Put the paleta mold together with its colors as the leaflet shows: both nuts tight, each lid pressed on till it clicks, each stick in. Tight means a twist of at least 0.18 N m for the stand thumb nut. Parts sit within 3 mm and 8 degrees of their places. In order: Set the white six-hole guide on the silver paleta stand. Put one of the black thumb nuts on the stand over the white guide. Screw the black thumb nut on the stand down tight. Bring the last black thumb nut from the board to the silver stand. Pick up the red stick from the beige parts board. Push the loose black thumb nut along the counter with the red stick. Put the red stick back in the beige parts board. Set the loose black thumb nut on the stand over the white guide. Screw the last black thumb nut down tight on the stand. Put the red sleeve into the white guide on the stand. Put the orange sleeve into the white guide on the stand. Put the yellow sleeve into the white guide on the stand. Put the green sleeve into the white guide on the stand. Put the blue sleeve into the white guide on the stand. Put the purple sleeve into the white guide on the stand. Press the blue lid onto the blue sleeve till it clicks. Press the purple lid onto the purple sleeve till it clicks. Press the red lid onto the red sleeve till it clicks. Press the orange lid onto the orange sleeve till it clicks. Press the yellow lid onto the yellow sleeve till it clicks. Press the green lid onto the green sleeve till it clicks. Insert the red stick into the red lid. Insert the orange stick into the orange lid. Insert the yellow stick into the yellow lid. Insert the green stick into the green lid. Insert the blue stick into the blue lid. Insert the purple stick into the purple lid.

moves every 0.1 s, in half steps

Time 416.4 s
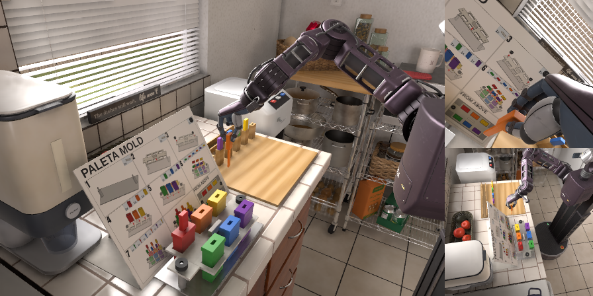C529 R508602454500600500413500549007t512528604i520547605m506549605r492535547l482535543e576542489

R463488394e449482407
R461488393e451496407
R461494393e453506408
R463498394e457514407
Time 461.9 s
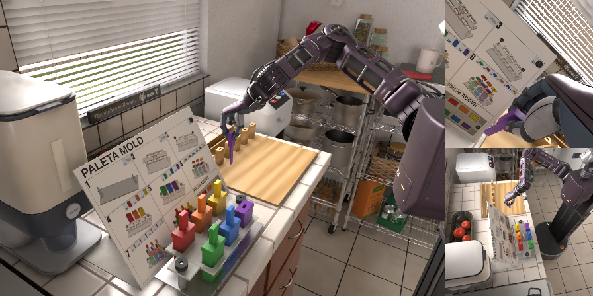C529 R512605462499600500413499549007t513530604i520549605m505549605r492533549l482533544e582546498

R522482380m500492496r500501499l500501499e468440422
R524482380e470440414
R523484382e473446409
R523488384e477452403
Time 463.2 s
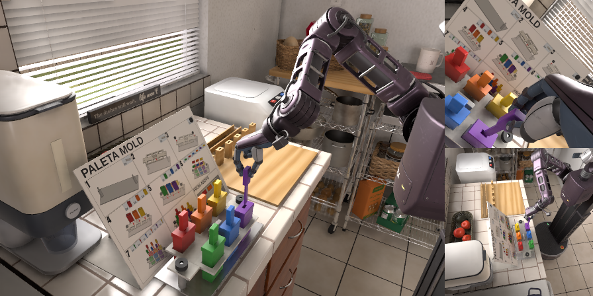C529 R519607420499600500412500548007t513530604i520549605m505549605r491536547l482535543e568532463

hold
R500500498
hold
R500500498
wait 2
R500500498500502502500
R500502498501504502500
R503504497
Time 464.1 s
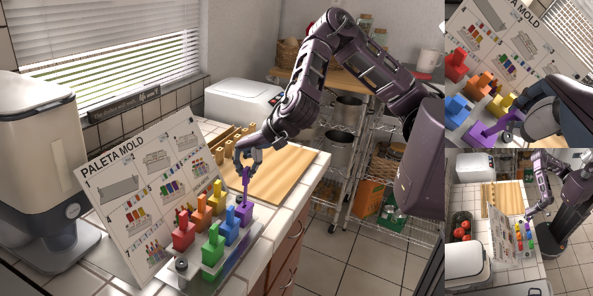C529 R519607420498600500413499549007t513530604i520549605m505549605r491536547l482535543e568533463

R503506497
R502508499
R500512498
R500512498
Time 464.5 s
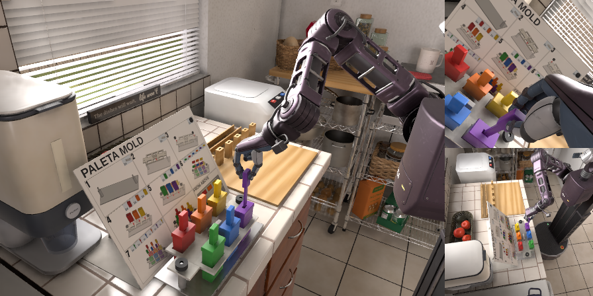C529 R519609420498600500413498549007t513530604i520549605m505549605r491536547l482535543e567533462

R500512498
hold
hold
R502500499
hold
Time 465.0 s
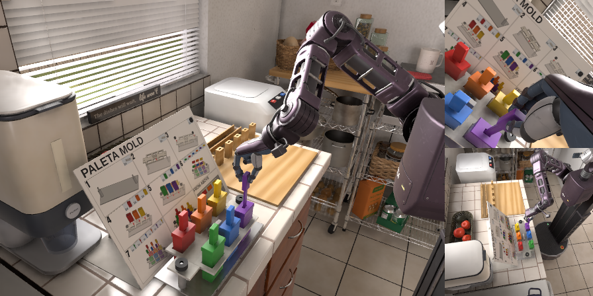C529 R519611420498600500413498549007t513530604i520549605m505549605r491536547l482535543e567534462

hold
R500514498
R500532498
R500544498
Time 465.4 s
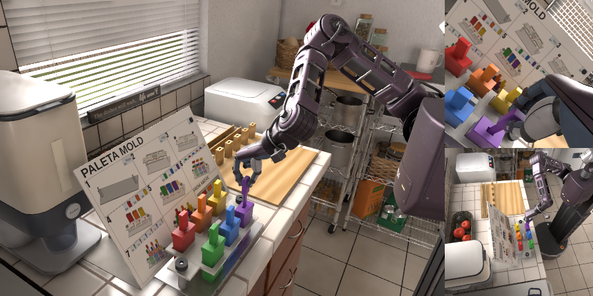C529 R519615420498600500413499549007t513530604i520549605m505549605r491536547l482535543e565536462

R500548498e483522487
R500542498
R503532497
R503520497
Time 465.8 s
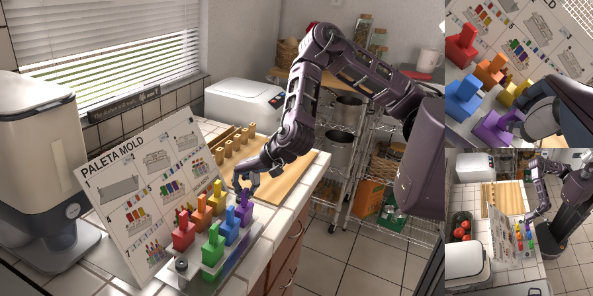C529 R519623420498600500413498549007t513530604i520549605m505549605r491536547l482535543e562540460

R502512499t501512496i499493497m500494497
R500504500t500504499i500498499m500498499
Rt500499500i500501500m500501500
Rt500497500i500504500m500503500
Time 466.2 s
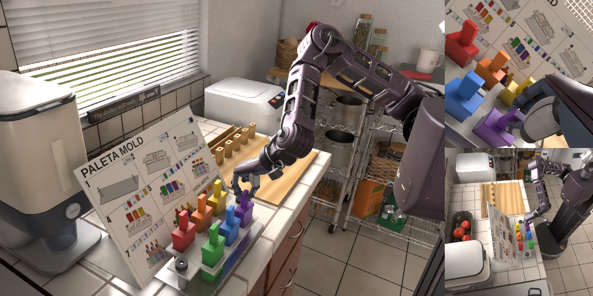C529 R519624420498600500413498549010t512528605i520550605m505550605r491536547l482535543e562541460

Rt500495500i500505500m500505500
Rt500493500i500507500m500507500r500500503l500499501
Rt500495500m500505500r500499503l500498504
Rt500498500r500498506l500499503
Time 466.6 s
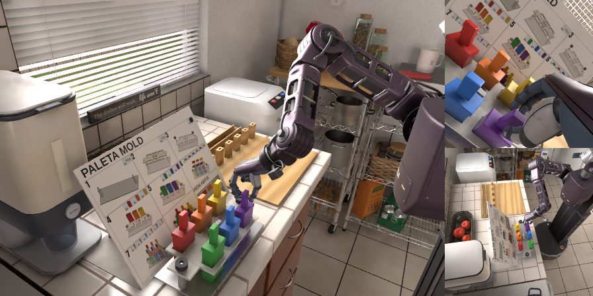C529 R519624420498600500413498549023t512521605i520557605m505557605r491535550l482533545e562541460

Rr500500504
Rr500500503l501500501
Ri500499500r500500502l500500501
Rr500499503l500500501
Rr500500502l500500501
Rr500500501l501500501
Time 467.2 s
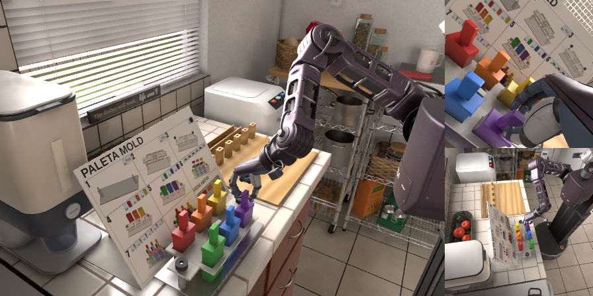C529 R519624420498600500413498549023t512522605i520557605m505557605r491534555l481533548e562541460

R503488497l500500501
R503468497l500500501
R512450503t500488500i500512500m500511500l500500501
R528438511t500477500i500524500m500523500
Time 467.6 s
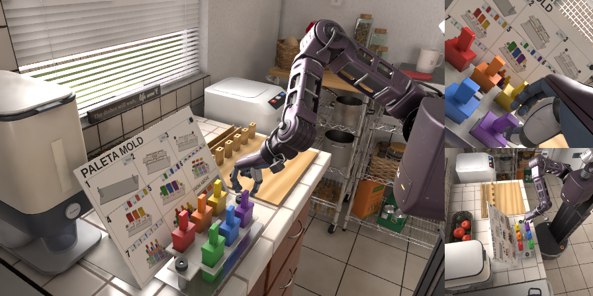C529 R519618420498600500413498549028t512519605i520559605m505560605r491534555l482533549e564538461

R550436523t500470499i499528500m500530500l501500501e546448530
R569438530
R576442534i500509499
R576448534i500504499e571438530
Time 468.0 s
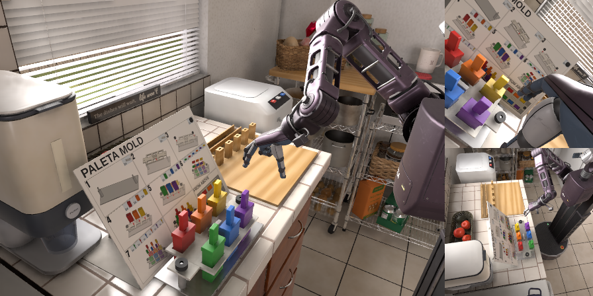C529 R532605426498600500413498549081t512491604i520587605m505589606r491534555l482533550e575528469

R563458528e568444517
R547470518
R529482509
R511492505
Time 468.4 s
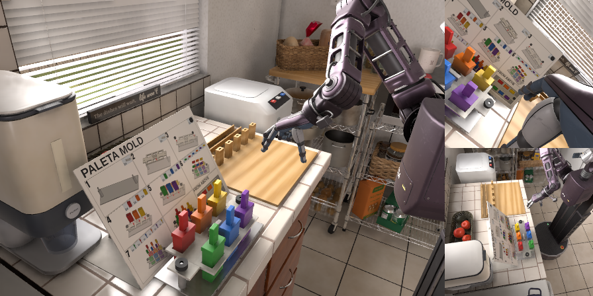C529 R542599431498600500413498549081t512490603i520589604m505590605r491534555l482533550e585520473

hold
hold
hold
hold
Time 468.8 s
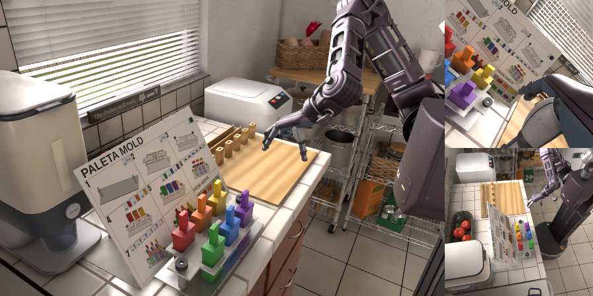C529 R542598431498600500413498549081t512490603i520589604m505590605r491534555l482533550e586519473

hold
hold
hold
hold
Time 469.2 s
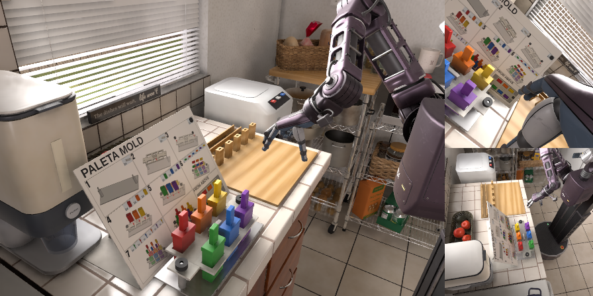C529 R542599431498600500413498549081t512490603i520589604m505590605r491534555l482533550e586519473

hold
hold
hold
hold
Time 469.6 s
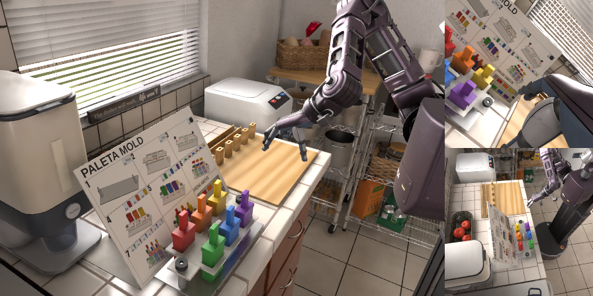C529 R542599431498600500413498549081t512490603i520589604m505590605r491534555l482533550e586519473

done
